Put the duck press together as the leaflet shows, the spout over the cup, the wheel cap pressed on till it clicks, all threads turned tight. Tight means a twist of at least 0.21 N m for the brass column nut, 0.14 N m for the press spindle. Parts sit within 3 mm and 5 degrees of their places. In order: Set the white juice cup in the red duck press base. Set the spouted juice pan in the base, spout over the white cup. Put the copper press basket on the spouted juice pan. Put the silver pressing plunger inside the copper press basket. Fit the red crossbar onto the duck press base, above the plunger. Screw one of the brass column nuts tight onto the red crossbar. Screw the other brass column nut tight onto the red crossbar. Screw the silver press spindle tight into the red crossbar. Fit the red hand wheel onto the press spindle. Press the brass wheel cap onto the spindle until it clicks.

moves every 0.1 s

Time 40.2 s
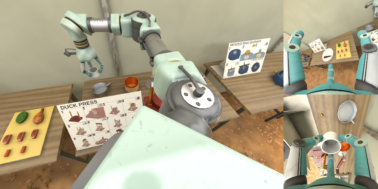C552 R430601371500600500544500590047t500469646i528516646m473516646e502543366 L384518231454530583588511545142t500582647i571459647m429459647e390548135 E441552

R491482499
hold
hold
hold
hold
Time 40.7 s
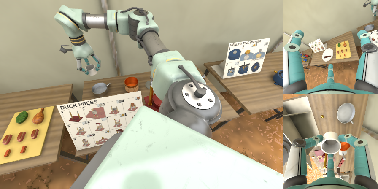C552 R428598371500600500545500589047t500469646i528516646m473516646e499541365 L384518231454529583588511545142t500582647i571459647m429459647e390547135 E441552

B500501495
Ri488494496m511493495 B499502487
B498503476
B497504467
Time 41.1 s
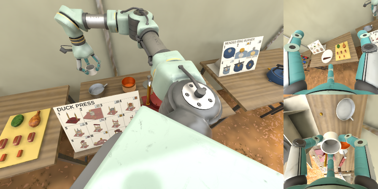C552 R429598371500600500545500589047t500469646i527516646m473515645e498541365 L384518231454530584588511545142t500582647i571459647m429459647e391547134 E441552

B496505457
B495507449
B494508441
B494509433
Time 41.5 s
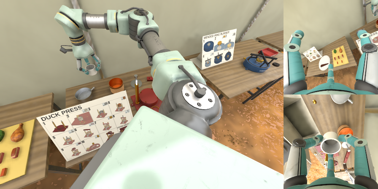C553 R429598371500600500545500589047t500469646i527516646m473515645e496541365 L384518231454530583588511545142t500582647i571459647m429459647e392547132 E441552

B494509427
B494510422
B493511418
B493512414
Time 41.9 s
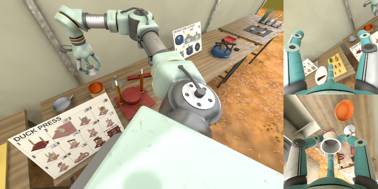C553 R428598371500600500545500589047t500469646i527516646m473515645e495541365 L384518231454530583588511545142t500582647i571459647m429459647e393548132 E441552

B492512412
B492512412
B492511413
B493511415
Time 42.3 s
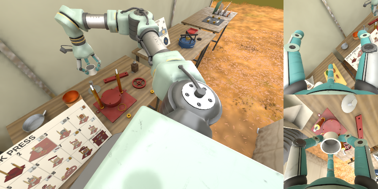C552 R428598371500600500545500589047t500469646i527516646m473515645e495541366 L384518231454529584588511545142t500582647i571459647m429459647e392548132 E441552

B493511417
B494511421
B494510426
B494509433
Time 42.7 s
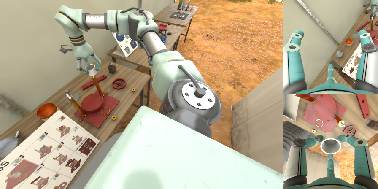C553 R428598371500600500545500589047t500469646i527516646m473515645e496541365 L384518231454530583588511545142t500582647i571459647m429459647e392548133 E441552

B494508440
B495507448
B496505457
B497504466
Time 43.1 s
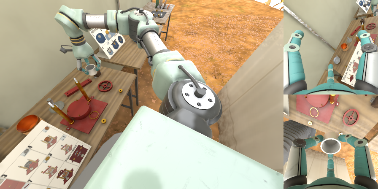C552 R428598371500600500545500589047t500469646i527516646m473515645e497541365 L384518231453529583588511545142t500582647i571459647m429459647e390548134 E441552

B498503475
B499502485
hold
hold
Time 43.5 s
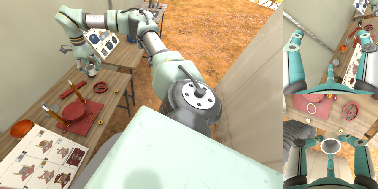C552 R428598371500600500545500589047t500469646i527516646m473515645e499541365 L384518231454530583588511545142t500582647i571459647m429459647e390548135 E441552

hold
hold
hold
E511499
E536496
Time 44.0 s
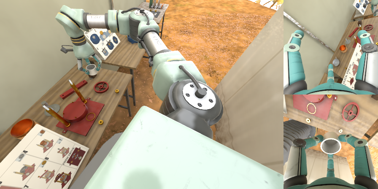C552 R431598372500600500546500589047t500469646i527516646m473515645e501541365 L384518232455529584589511544142t500582647i571459647m429459647e388548137 E442552

E570491
Ri489493496m511494496 E604487
E632483
E648481
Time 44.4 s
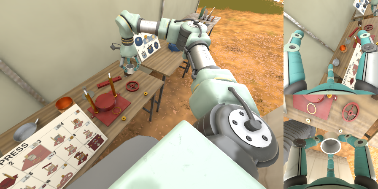C550 R494599386500600500578500563047t500469646i528516646m473515645e556542351 L395519277492530595599511505142t500582647i571459647m429459647e361549187 E465549

E653480
E643481
E622484
E590489
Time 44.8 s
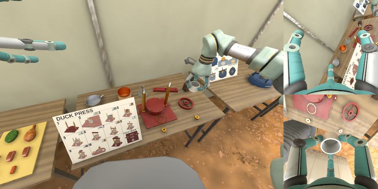C545 R581601362500600500599500510047t500469646i528516646m473515645e614544299 L439521324545530584586511450142t500582647i571459647m429459647e361550267 E498545

hold
hold
hold
hold
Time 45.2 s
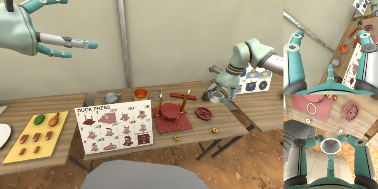C544 R598601350500600500600500497047t500469646i528516646m473515645e622544283 L452521330556529577579511439142t500582647i571459647m429459647e367551285 E506544

hold
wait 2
R494507499500501500500
R488516499500503500500
R479530499500505500500
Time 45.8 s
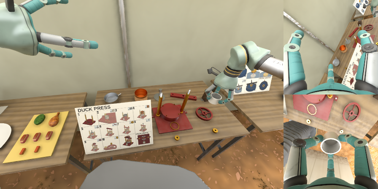C544 R596604350500600500600500495047t500469646i528516646m473515645e622545284 L452521331556529577578511439142t500582647i571459647m429459647e367551285 E506544

R473538500500507500500
R469546500500509500500
R466550500500509500500
R465552500501510500500
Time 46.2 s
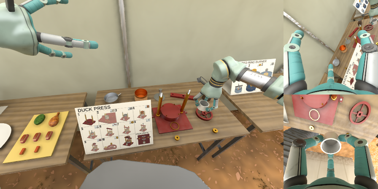C544 R585620350500600499599500485047t500469646i528516646m473515645e619554287 L452521331556530577578511439142t500582647i571459647m429459647e367551285 E506544

R464552500501509500500
R465552500501509500500
R464552500500509500500
R465552500500510500500
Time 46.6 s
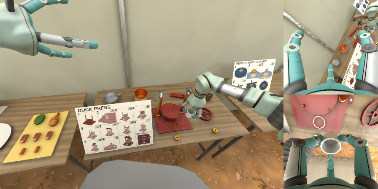C544 R573639351500600500597500474047t500469646i528516646m473515645e612566292 L452521330556529577578511439142t500582647i571459647m429459647e367551285 E506544

R465552500500510500500
R467549500501509500500
R470545500501508500500
R476536500501506500500
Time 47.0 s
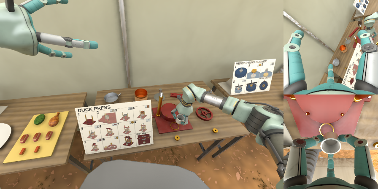C544 R562656351500600500593500464047t500469646i528516646m473515645e603578295 L452521330556530577578511439142t500582647i571459647m429459647e368551285 E506544

R482526499501505500500
R490514499
hold
hold
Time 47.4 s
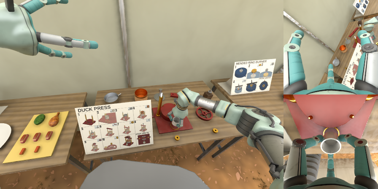C544 R558662351500600500592500461047t500469646i528516646m473515645e598583297 L452521330556529577578511439142t500582647i571459647m429459647e368551285 E506544

hold
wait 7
R502499499
hold
hold
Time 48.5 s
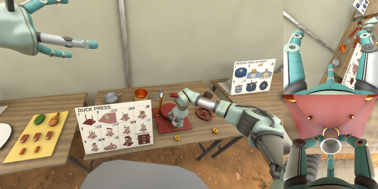C544 R558662352500600500592500461047t500469646i528516646m473515645e599583296 L452521330556529577578511439142t500582647i571459647m429459647e368551285 E506544

R501498498
hold
hold
R501507499500500501500e495509499
R501515499
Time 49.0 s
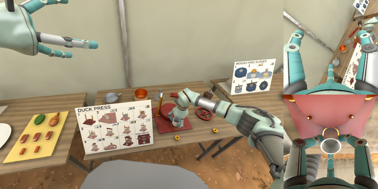C544 R559663352500600500592500461047t500469646i528516646m473515645e599583296 L452521330556529577578511439142t500582647i571459647m429459647e368551285 E506544

R501521498
R500518499
R500515499i488494496m510493497
R500512499
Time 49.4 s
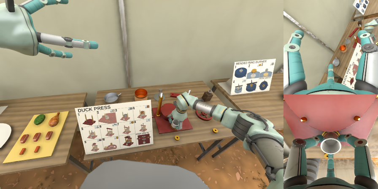C544 R558670352499600500592501461047t500469646i527516646m473515645e596588295 L452521330556529577578511439142t500582647i571459647m429459647e368551285 E506544

R501507498
R501503498
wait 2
Rt500506498i492495497m509495497
R501498499t500502499i497498499m503498499
Rt500499500i501500500m499500500
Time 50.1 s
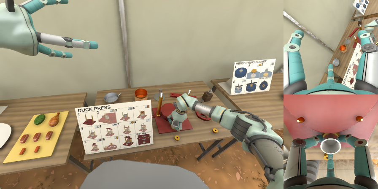C544 R559671351500600500592501461048t500468646i527516646m472515646e596589295 L452521330556529577578511439142t500582647i571459647m429459647e368551285 E506544

Rt500498500i502501500m498501500
Rt500497500i503502500m497502500
R500498499t500496500i503502500m497502500
Rt500488500i511506500m490507500
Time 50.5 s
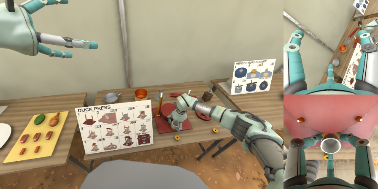C544 R559671351500600500592501461056t500464646i531518646m468517646e596589295 L452521330556529577578511439142t500582647i571459647m429459647e368551285 E506544

Rt500488501i511506501m490507501
Rt500490501
hold
Rt500498500i502501500m498501500
R501493498 L496501497499499501500
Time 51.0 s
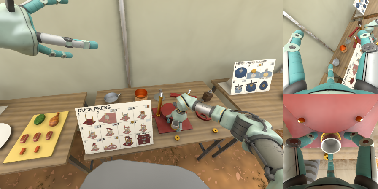C544 R558671352500600500592501461078t500452647i541524647m459523647e596589295 L452521330556529577578511439142t500582647i571459647m429459647e368551285 E506544

R501483498 L488504495496498502500
R501467499501500500500 L475510492492495504500
R501452499502500500500 L462515489489493505500
R503442501506498500500 L452519487486490507500
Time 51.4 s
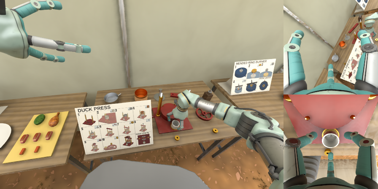C544 R558662351500600501592501461080t500452647i541524647m459524647e599584295 L444525329551537577581509442142t500582647i571459647m429459647e363550277 E506544

R507438501512497499500 L445521486485489508500
R510439503518495498500 L443523485484487508500
R512440504521494497500e531476484 L442525485485486509500
R512440504522494497500 L442525485485485509500
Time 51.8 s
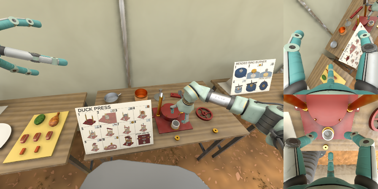C544 R561642353501598519594505466080t500452647i541524647m459524647e610573292 L425533325536555575588507452142t500582647i571459647m429459647e356547258 E506544

R512438503522494496500 L441525485486485509500
R510436501521494496500 L441525485487485509500
R507434497520494495500 L441525485488484510500
R504433493518494495500 L441525485489484511500
